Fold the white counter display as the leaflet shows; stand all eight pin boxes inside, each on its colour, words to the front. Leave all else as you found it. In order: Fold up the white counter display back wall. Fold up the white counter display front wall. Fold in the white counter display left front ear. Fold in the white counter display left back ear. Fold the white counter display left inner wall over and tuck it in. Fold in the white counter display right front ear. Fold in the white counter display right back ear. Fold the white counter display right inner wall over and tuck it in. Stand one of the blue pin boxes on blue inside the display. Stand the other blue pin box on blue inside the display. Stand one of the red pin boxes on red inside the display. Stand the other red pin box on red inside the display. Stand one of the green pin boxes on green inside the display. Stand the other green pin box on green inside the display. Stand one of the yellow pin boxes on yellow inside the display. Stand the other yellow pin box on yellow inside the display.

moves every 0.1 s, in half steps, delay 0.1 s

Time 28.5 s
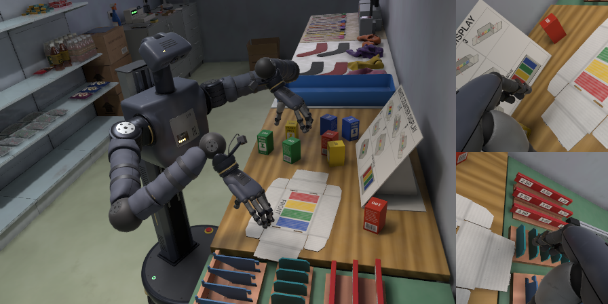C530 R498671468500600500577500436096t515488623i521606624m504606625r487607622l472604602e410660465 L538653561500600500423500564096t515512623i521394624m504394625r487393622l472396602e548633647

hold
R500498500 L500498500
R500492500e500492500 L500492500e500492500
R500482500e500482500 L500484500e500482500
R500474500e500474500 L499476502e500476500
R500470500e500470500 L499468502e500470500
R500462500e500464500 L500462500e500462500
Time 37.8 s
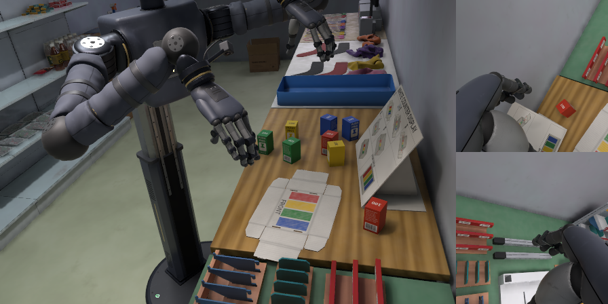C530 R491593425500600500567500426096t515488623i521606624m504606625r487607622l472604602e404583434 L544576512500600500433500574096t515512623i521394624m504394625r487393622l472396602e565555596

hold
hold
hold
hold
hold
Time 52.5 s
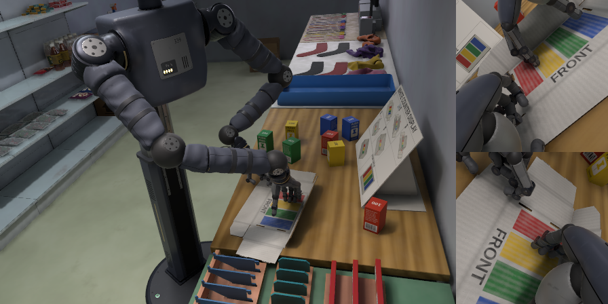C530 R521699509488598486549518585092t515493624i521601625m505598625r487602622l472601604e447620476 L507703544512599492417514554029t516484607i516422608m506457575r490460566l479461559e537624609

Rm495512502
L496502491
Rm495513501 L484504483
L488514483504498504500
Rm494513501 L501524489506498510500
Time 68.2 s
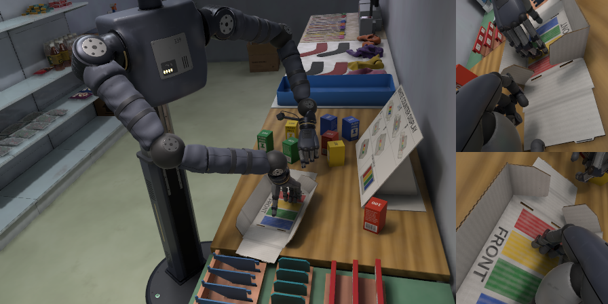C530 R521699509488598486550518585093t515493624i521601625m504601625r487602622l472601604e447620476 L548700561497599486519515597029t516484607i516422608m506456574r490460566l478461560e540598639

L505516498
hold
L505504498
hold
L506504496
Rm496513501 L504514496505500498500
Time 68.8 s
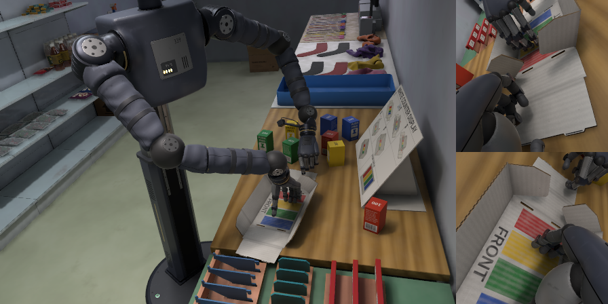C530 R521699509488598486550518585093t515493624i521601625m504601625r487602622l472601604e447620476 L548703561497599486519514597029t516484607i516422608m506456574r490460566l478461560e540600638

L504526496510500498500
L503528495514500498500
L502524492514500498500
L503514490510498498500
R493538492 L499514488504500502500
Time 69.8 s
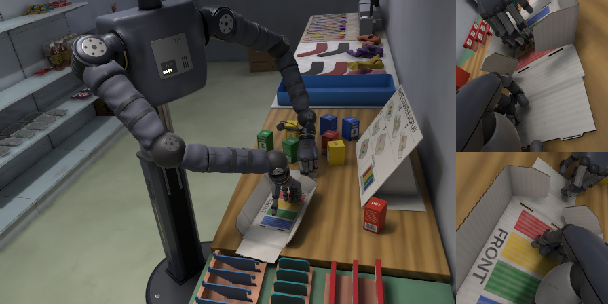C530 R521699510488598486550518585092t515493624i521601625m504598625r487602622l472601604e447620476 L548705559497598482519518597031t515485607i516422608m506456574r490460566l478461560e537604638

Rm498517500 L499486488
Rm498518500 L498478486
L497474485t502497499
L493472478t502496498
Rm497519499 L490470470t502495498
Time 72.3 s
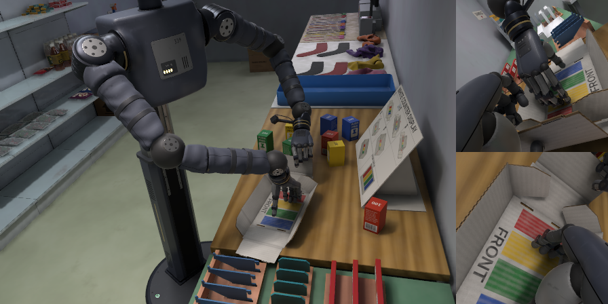C530 R521699509488598486550518585093t515493624i521601625m504600625r487602622l472601604e447620476 L538682539493590458517543589031t515485607i516422608m506456574r490459567l478461560e535603641

Rm497513501 L473480430489500504500
L473494430491500504500t501498499r500501499
L478504437492500503500t501497499
L483508449
L501506489502498501500t502495498
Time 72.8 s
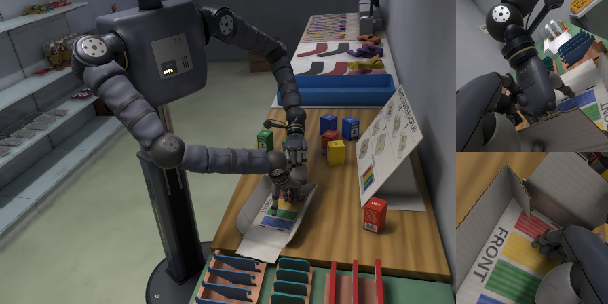C530 R521699509488598486550518585093t515493624i521601625m504600625r487602622l472601604e447620476 L531679523492587452518549585032t515486608i516422608m506456575r490460566l478461560e536610634

L525500535511498501500
Rm497513501 L542494564518498500500t502496498
L545494574521500497500t501498499
L543494571519500498500
L536496561516500499500t499502501
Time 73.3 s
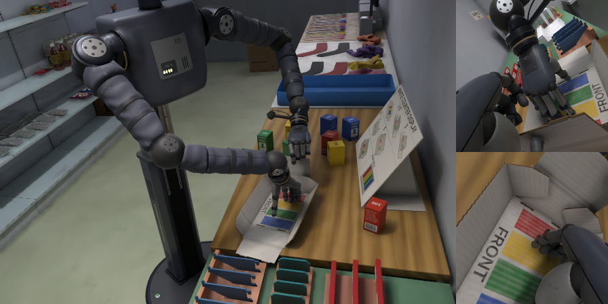C530 R521699509488598486550518585093t515493624i521601625m504600625r487602622l472601604e447620476 L539677540494594465518535592027t517481606i516422608m506456574r490460566l478461560e542594640

L524500537510500498500
Lt499502501
L507504499
hold
Lt501500501i502503502m500506500r500504501l501502496
Lt504487503i505507504m500502505r500500507l501501495
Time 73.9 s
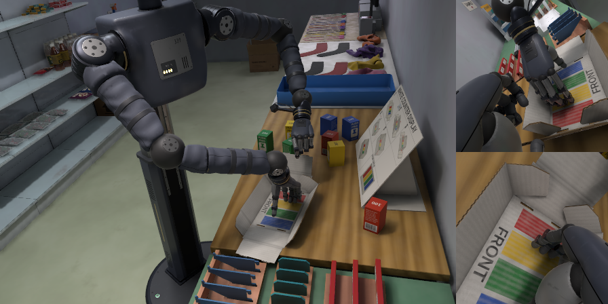C530 R521699509488598486550518585093t515493624i521601625m504600625r487602622l472601604e447620476 L541677545495595469518531593029t516484607i516422608m506457574r490460566l479461560e543589642

Lm499497510r499498509
Lt504488501i503507503m499496510r498498510l500500498
Lt506494501i501507503m499495510r498497510
Rm498513501 Lt504502501i500507502m500494510r499496510
Lt504506501i500506502m500493510r500495510
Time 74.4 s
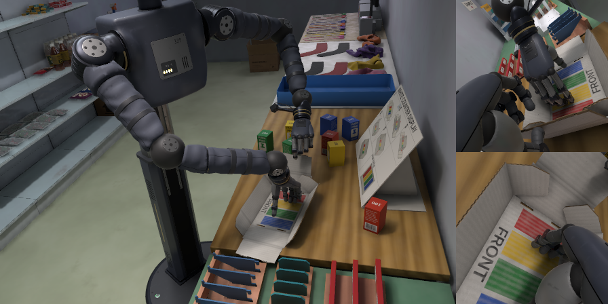C530 R521699509488598486550518585093t515493624i521601625m504600625r487602622l472601604e447620476 L541677545495595469518531593011t521470610i521432613m505456586r489460579l479462555e543589642

Lt499503502i500502502m500492509r500494509
Lt494501504i500500503m500491509r500493509
Rm497513501 Lt493500505i500498503m500490509r500492509
Lt495501505i500497503m499491507r500491508
Lt498502504i500496503m499494506r500490508
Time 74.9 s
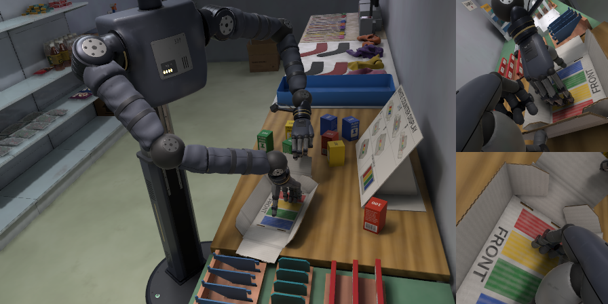C530 R521699509488598486550518585093t515493624i521601625m504600625r487602622l472601604e447620476 L541677545495595469518531593021t518474616i521435618m505441604r488448596l479462555e543589642

Lt499503504i500496503m500496505r500492507
Lt499505504i500496503m500498505r500495505
R489526490 L507490499t498508505i500496503m500498505r500497505
R489508490 L507472499i500496502m500498504r500497504
R495468493 L501456498502500501500i500495502m500497504r500497504
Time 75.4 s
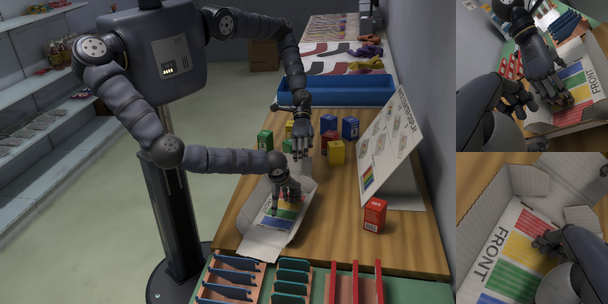C530 R521699509488598486550519585094t515493624i521601625m504602625r487602622l472601604e446620475 L541676545495595469518531593034t516481623i521429623m505435612r488439605l479462555e543588642

R499422497e507462463 L495448497504500500500i500495502m500497504r500497504
R500418500m501495499 L485462499504502500500m500496504r500497504
R496456500498502504500m502491500 L479486501505504498500m500496504r500497504
R496482500m502490499 L478500500507502499500m500496504r499497504
R498488499500502500500m501494500 L480500499507502499500m500497504r499496504
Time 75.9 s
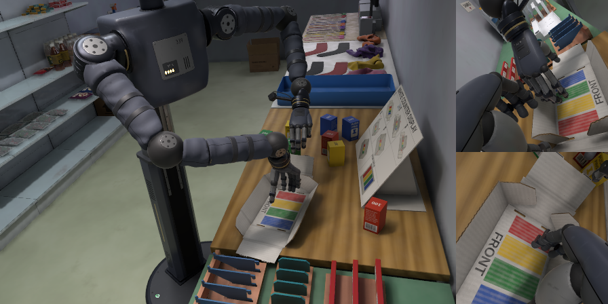C530 R520685507483597482550524583096t515493624i521601625m503605626r487602622l472601604e447614468 L538666545495596474519527594043t515484625i521422625m504429619r488433613l479462555e547577641

R501488498 L481502497505502498500m500496504r500496504
R501488498500504500500 L480502499505502498500m500496503r500496503
R500486500 L478500500507502499500m500496503r500496503
R498486499501502498500 L478500500507504499500r500495503
R499488497501504498500 L476500499508504497500r500495503
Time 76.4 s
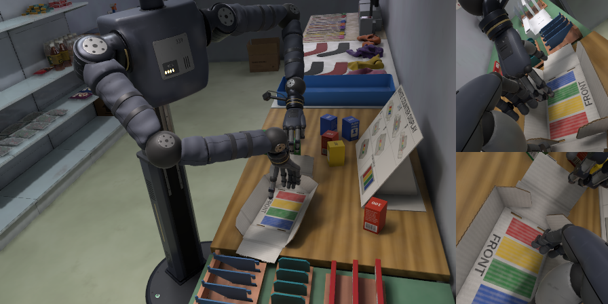C530 R520681507483597482552524582093t515493624i521601625m504601626r487602622l472601604e446613466 L533666545495598479522522595047t515484625i521422625m504422625r488426619l479462555e549575639

R498494495503508499500 L472500497511502496500e493518505
R499498493504512497500 L468500497511502496500e486530511
R498500495504514496500 L469502500511502496500e479538514
R497500496503514495500 L470500498509502496500e477542515
R496500494503516495500 L469500500509502496500e476542512
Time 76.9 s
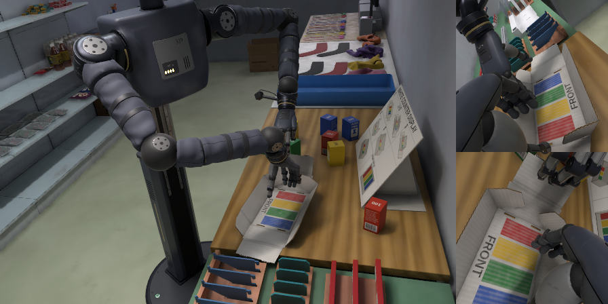C530 R520679506484598486559521578093t515493624i521601625m504601626r487602622l472601604e443613464 L526666545497599487525513596047t515484625i521422625m504422626r488422621l479462555e547580640

R498500495504516496500 L470500501511502496500e475544510
R496502487506528492500 L473502500510504498500e476544508
R495502479508548484500 L474504498508504497500e478542504
R490500475507556481500 L481518497505502498500e474546503
R491498478507552481500 L490540497e464554504
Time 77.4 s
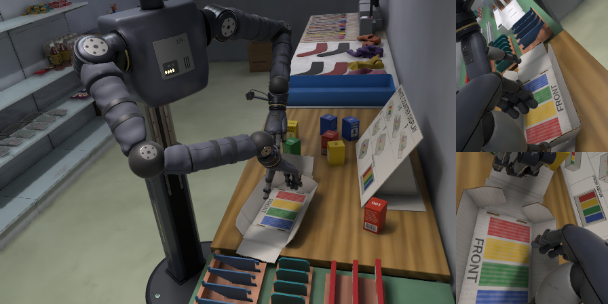C530 R519679503491600496583510556093t515493624i521601625m504601626r487602622l472601604e430618460 L518667545500600496528503596047t515484625i521422625m504422626r488422622l479462555e538595643

R494500486505540485500 L497548501e462550505
R499502493502522492500 L501538503e471536503
R501502498499510497500 L501522503
hold
L501502498
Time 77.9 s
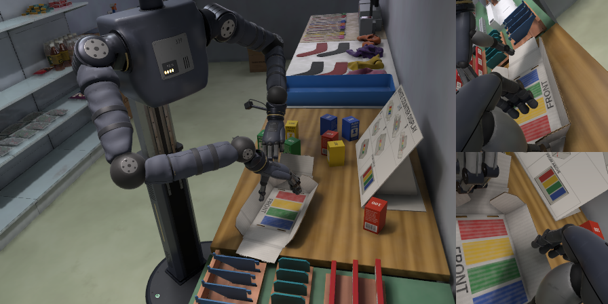C530 R518679500500600500595500533093t515493624i521601625m504601626r487602622l472601604e422623461 L517676545500600497528503596047t515484625i521422625m504422626r488422622l479462555e532603644

hold
L498500499
hold
hold
L497498501
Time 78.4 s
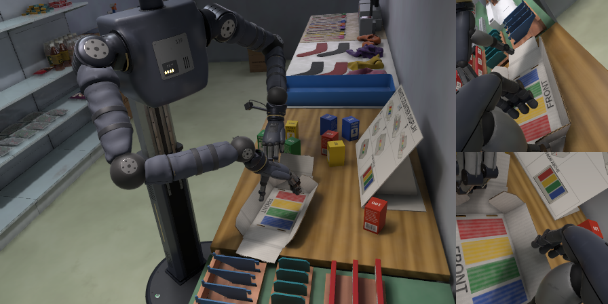C530 R518679500500600500594500533093t515493624i521601625m504601626r487602622l472601604e422623461 L517676545500600497528503596047t515484625i521422625m504422626r488422622l479462555e532603644

L495496502
hold
L497498501
hold
hold
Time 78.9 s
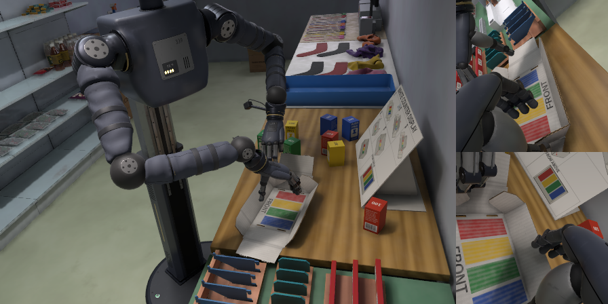C530 R518679500500600500594500533093t515493624i521601625m504601626r487602622l472601604e422623461 L517675545500600497528503596047t515484625i521422625m504422626r488422622l479462555e532603644

hold
Rt500496499i500505499m500502499
Rt499487495i500515493m500510495r500506498l500502499 L500500500
Rt499479489i500518489m500520490r500514493l500507495
Rt501477485i501524483m500521488r500524487l499516488
Rt499484488i500515489m500519488r500518489l498518485
Rt501493493i500508493l497517484
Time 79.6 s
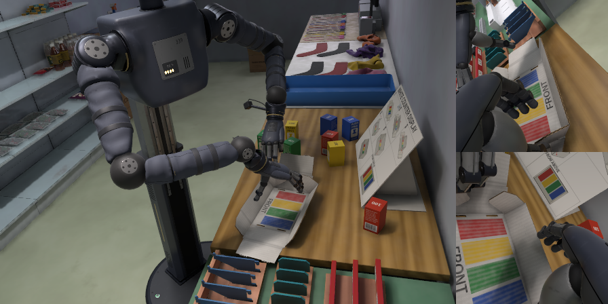C530 R518679500500600500594500533096t515472614i521622614m504620616r487616615l472608600e422623461 L517676545500600497528503596047t515484625i521422625m504422626r488422622l479462555e532603644

Rt500497496r500507494
hold
Rl500502498
R501500498499504502500 L496502500501500498500
R504502497498512504500 L489504499504500497500e479522501
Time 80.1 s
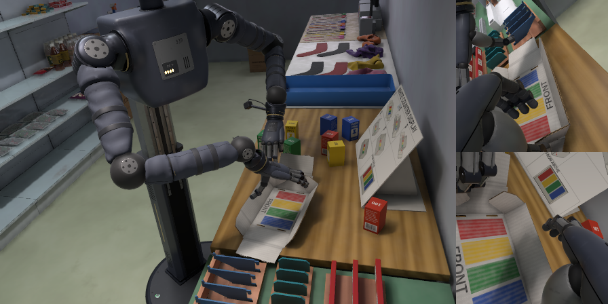C530 R518679500500600500595500532096t515464606i521630607m503630609r487631604l469624584e423623461 L517676545500600497528503596047t515484625i521422625m504422626r488422621l479462555e532603644

R507506495499530506500 L471510499510504498500e463544497
R512510490498548513500 L455518500514506498500e449562490
R516514486498562517500 L445522499518506496500e432576484
R519514485500568518500 L438524498520506492500e420580477
R519512485501564516500 L440524499519506494500e421568474
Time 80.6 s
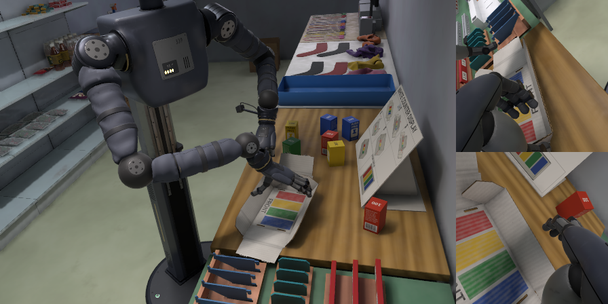C530 R521682497489599502599512492096t515464606i521630607m504631609r487631604l470624585e428628470 L506680546503600509532490594047t515484625i521422625m504422626r488422622l479462555e516620641

R514512485502556514500 L450520497516506495500e430554474
R510508489502536510500 L470512498511504496500e449534481
R504508496500518504500 L485510499505502498500e464520491
R501528498 L494528499e467514494
R496546503 L500546500e476512494
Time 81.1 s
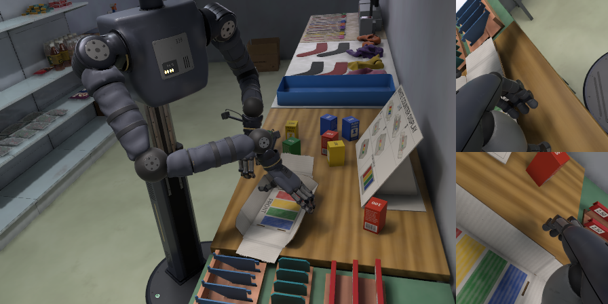C530 R523685495481598509588521457096t515464606i521630607m504631609r487631604l470624584e433630477 L497685546507598519535479591047t515484625i521422625m504422626r488422622l479462555e502629636

R487538507 L512538495
R479520510 L522520488
R473504513 L530504486
R469494513 L531494487
R469492513 L532492485r499498500
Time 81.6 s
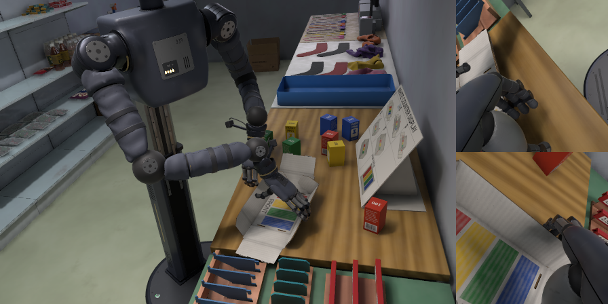C530 R518692497481598508588520458096t515464606i521631606m504631609r487631604l470624585e428633478 L501691543507598519535479591047t515484625i521422625m504422626r488423621l479462555e504631633

R473496513501500498500 L530496486r498497501
R485504508496500491500i501498502 L520500492r497495501
R494512504491500482500 L508504497r496494501
R497516501488500476500 Lr497494501
R499518502489500474500i501497502 L497500501r499497500
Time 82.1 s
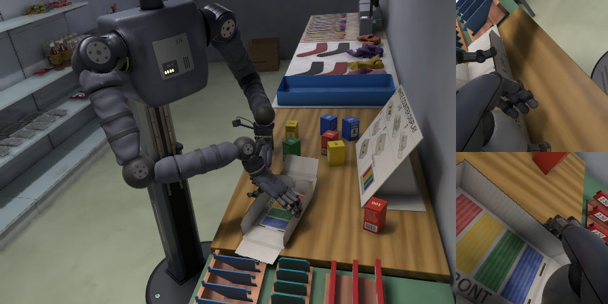C530 R514692499491600504590510457096t515464606i521631606m504631608r487631604l470624585e420636479 L506690541508598519535480591047t515484625i521422625m504422626r486419622l479462555e506632631

R499512502 Lr501501499
R499504502498500495500 Lr503505498
Lr504508498
Ri500498501 Lr502504500
Lr500500501
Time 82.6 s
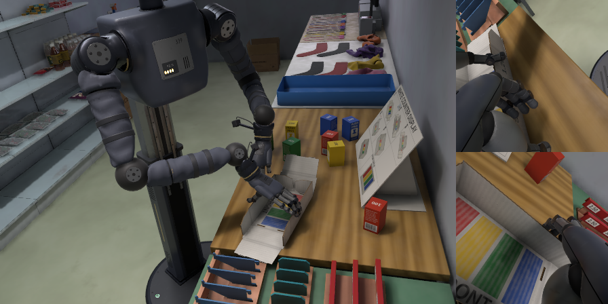C530 R514694499501600500590499456096t515463606i522630607m504631608r487631604l470624585e417637480 L506690541508598519535479591047t515484625i521422625m504422626r489424620l479462555e506632631

R500504500 Lr499497501
Rt500501501 L496498503
R500504500 L487496507
R500506500 L481492511
L487478509
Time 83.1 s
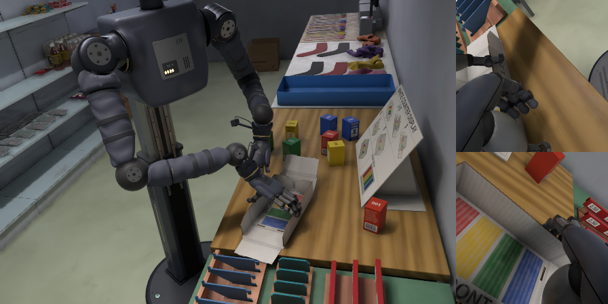C530 R514694499500600500590500456096t515463606i521629607m504631608r487631604l470624585e417637480 L504689542507598519535479591047t515484625i521422625m504422626r488422622l479462555e505631632

L495462506e511490510
Rt501500501i500499502 L501446521499502502500e521476524
L505438538496504503500e524458546
L512458560494504504500e526432569
Rt501501500 L525484575491506504500
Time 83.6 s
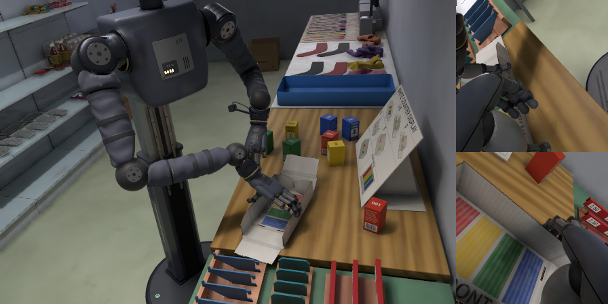C530 R514694499500600500590500456096t515463607i521630607m504631608r487631604l470624585e417637480 L504676551507598516537483591047t515484625i521422625m504422626r488422622l479462555e509621643

Rt500501500i500498501 L547498575491508504500
L568502568491508504500
L591502555491508504500e569390533
Rt501501501i500498501 L608500544491508504500e572404509
L628500531490506506500e555440494
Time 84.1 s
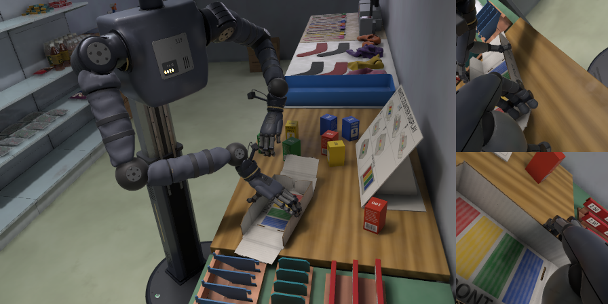C530 R514694499500600500590500456096t515463606i521630607m504631608r487631604l470624585e417637480 L524676568503600506545493589047t515484625i521422625m504422626r488422622l479462555e525593655

L636500520490506506500e535482484
Ri500498501 L614498509492506503500e522510480
L584498502495504502500
L545500500
L514500498
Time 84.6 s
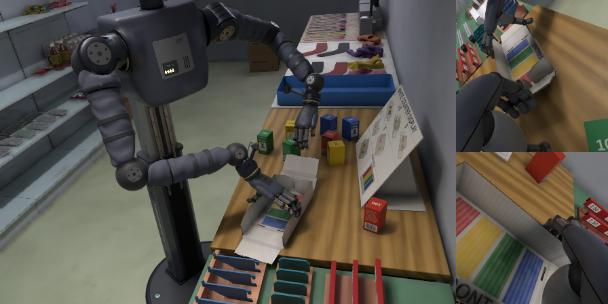C530 R514694499500600500590500456096t515464606i521629607m504631608r487631604l470624585e417637480 L551676570500600500548500588047t515484625i521422625m504422626r488422622l479462555e531593651

hold
hold
R501504498t501501501 L498518499
L496534498
R504504497 L494538490
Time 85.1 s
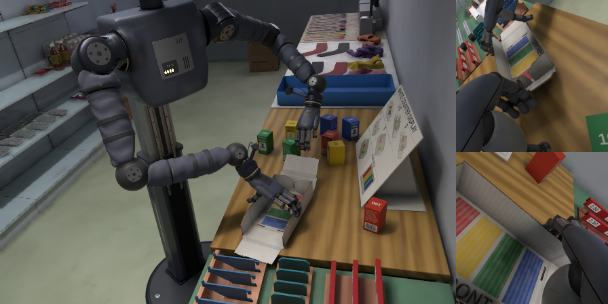C530 R514694499500600500590500456096t515464606i521629607m504631608r487631604l470624585e417637480 L551680570500600500548500588047t515484625i521422625m504422626r488422622l479462555e530595650

Ri501499501 L488532478
L473516451496500503500
L462500429494500504500
L461484426491500504500m499500499
Ri500499500 L465472433491500504500
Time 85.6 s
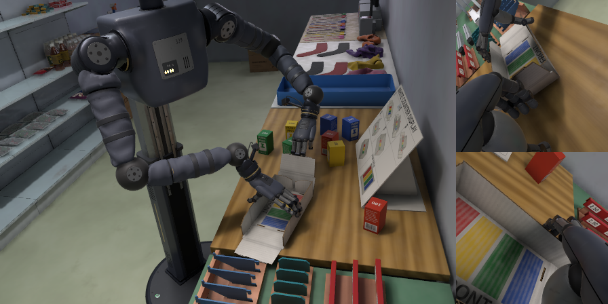C530 R515694499500600500590500456096t515464606i521629607m504631608r487631604l470624585e417637480 L543682556498600496548504588047t515484625i521422625m504422625r488422622l479462555e530605644

L464476435491500504500m499499499
Rt501501500 L461488431491500504500
L465504433494500504500m500498501
L468516439496500503500
Rt501502502 L474528453m501497502
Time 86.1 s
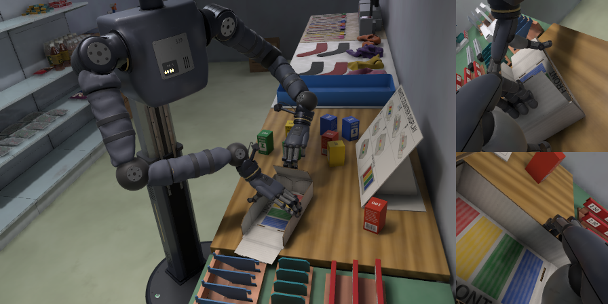C530 R515694499500600500590500456096t515463605i521629607m504631608r487631604l470624585e417637480 L533681538494599490548511587045t515484625i521424625m503423625r488422622l479462555e529615635

L481534470498500499500i500498500m502497502
L489540486495498493500i499495500m502496502
Ri500500501 L496544496493498487500i499496500
L495546502493498483500i500499500m499496501
L498546504493498478500i500501500m498499499e467518508
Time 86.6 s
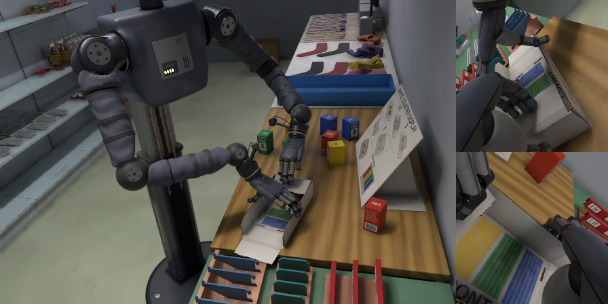C530 R515694499500600500590500456096t515463606i521630607m504631608r487631604l470624585e417637480 L531691534503599485548512587049t515484625i520420625m505419627r488422622l479462555e524622633

Rt501502502 L501542507497498479500m497503498
L505534512503498481500i501504500m498504497
L504520509504500488500i501505500m500502499
Li501507500
Ri500499500 Li501506500m501500501
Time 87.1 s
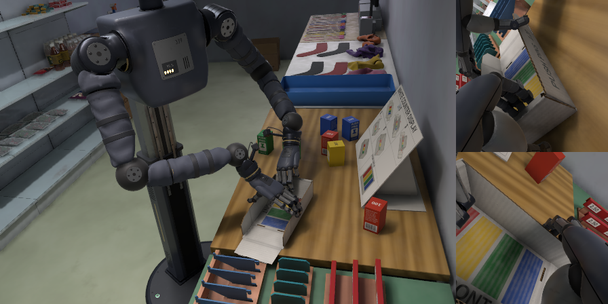C530 R515694499500600500590500456096t515464606i521630607m504631608r487631604l470624585e417637480 L532698536516598485548506587047t515484625i521423625m503422624r488422622l479462555e519624634

Li500505500
Rt500502501 Li499503500
Li499500500
Li499498500
Lt500485500i500499500m500510501r499511500
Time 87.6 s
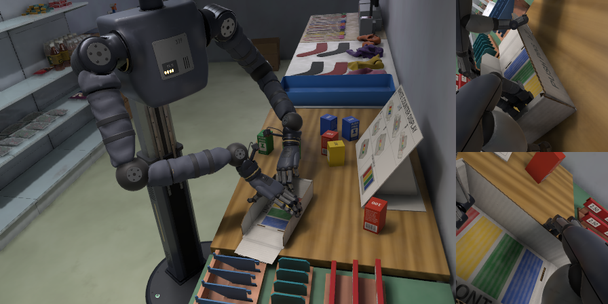C530 R515694499500600500590500456096t515463606i521630607m504631608r487631604l470624585e417637480 L532698536516598485548506587046t515484625i521423626m504422625r488422622l479462555e519624634

Lt500480500i500510500m500508502r498508502
Lt500481500i501510501m500508502r498509502
Lm500508502r500510500
Lm499508501r501512499
Rt500503503 Lt500492498m499510500r502513498
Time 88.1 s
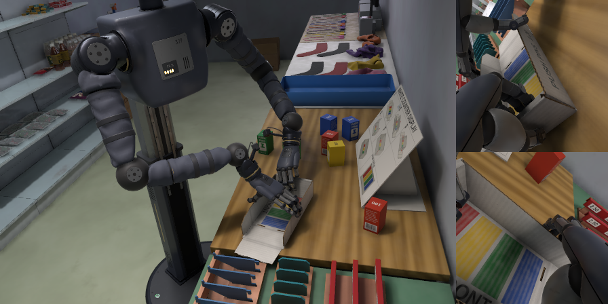C530 R515694499500600500590500456096t515463606i521630607m504631608r487631604l470624585e417637480 L531698536516598485548506587021t515466626i522430627m503431629r486434624l479462555e519624634

Lt501488496i500504499m500510499r502514496
Lt501485495i500505500
Rt500502502i499499501 Lt501483494i500505500
Lt501480493i500506500
Lt501476491
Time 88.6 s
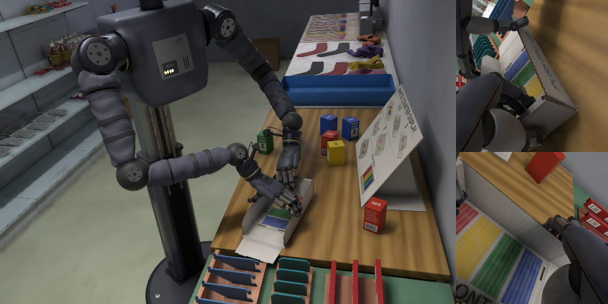C530 R515694499500600500590500456096t516464607i521630607m504631608r487631604l470624585e417637480 L531698536516598485549506587018t515467625i522433628m503434630r487437624l479462555e519624634

hold
Rt499502501i499499501
L502502501496498503500
L503502504490498506500
L504502506483498512500
L505504507481498515500
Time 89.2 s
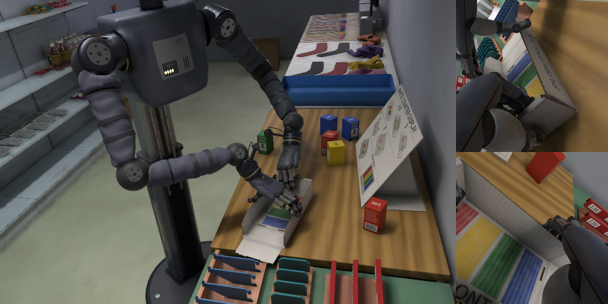C530 R515694499500600500590500456096t515464606i521630607m504631608r487631604l470624585e417637480 L531698536511597477548515586018t514466625i522433628m503434630r486436624l479462555e519623635

L507504508481498515500
L507504508481498511500
Ri500498501 L508504506485498508500t502495500
R499504497 Lt503494500
Lt503491499
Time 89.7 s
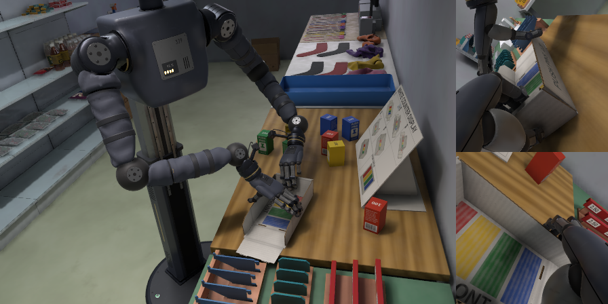C530 R515694499500600500590500456096t515464606i521631606m504631608r487631604l470624585e418637480 L532698537502593464546531583018t515466626i522433628m503434631r486435624l479462555e515625636

Lt503486497
Rt499501501 L504502502t504482495
Lt506470487i499510498m501508496
Ri499497502 Lt506467485i499515497m501512495r502515494
Li499515496r502516494
Lt505470486i499516496
Rt498501501
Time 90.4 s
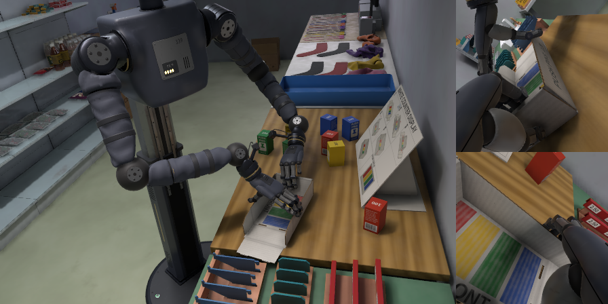C530 R515694499501600500590500456096t516464606i521630607m504631608r487631604l470624585e417637480 L532698537502593465547531583016t515464625i522433628m503433630r487435624l479462555e516624636

hold
Rt498501500 Lt504470486i498514496
hold
hold
hold
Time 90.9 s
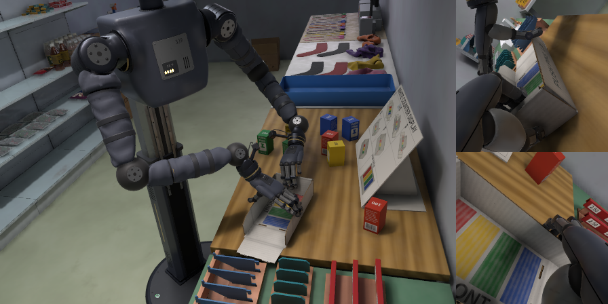C530 R515694499501600500590500456096t515463606i521630607m504631608r487631604l470624585e417637480 L532698537502593464547531583013t515464625i522436627m503436629r487436624l479462555e515624636

hold
Ri498497502
hold
hold
Rt499502502i499497502
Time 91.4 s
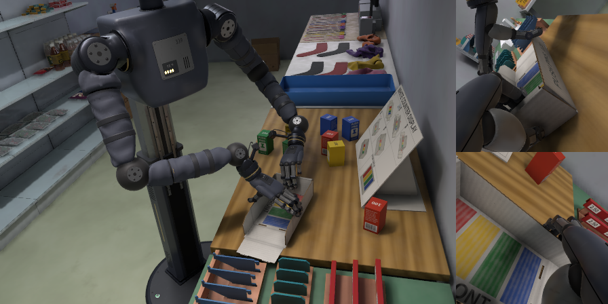C530 R515694499501600500590499456096t515463605i521630607m504631608r487631604l470624585e417637480 L532698537502593464546531583012t515464625i522436627m503436629r487436624l479462555e515624636

hold
hold
hold
Lt501489497i499504498m501504497r501505498
Lt504478491i499515495m501513494r502516494
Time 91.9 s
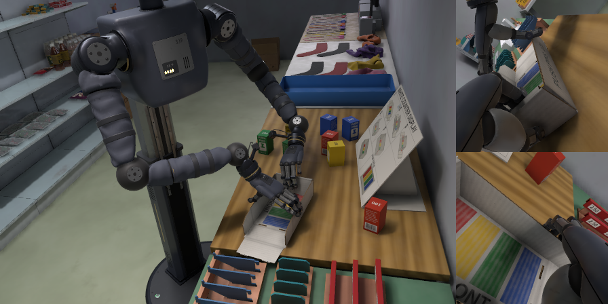C530 R515694499501600500590499456096t515464606i521630607m504631608r487631604l470624585e417637480 L532698537502593464546531583013t515464625i521436627m503436629r487436624l479462555e515624636

hold
Lt503477491i499514496r501515494
Li499511497m501509496
Rt498502501 Li499509497r501511495
Lt502478491i500508497m500506497r501511495
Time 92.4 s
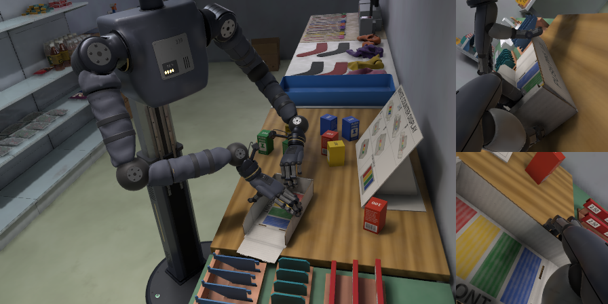C530 R515694499501600500590500456096t515464606i521630607m504631608r487631604l470624585e417637480 L532699537502594465546530583005t516463624i521443625m504442626r487441622l479462555e515624636

hold
hold
R501504498498498499500i500497502 L500500500508498497500
R503504499 L499502502519496494500
R504504500500496500500i500498502 L498506499522496491500
R504504500t500502502e505494494 L499512497523498489500
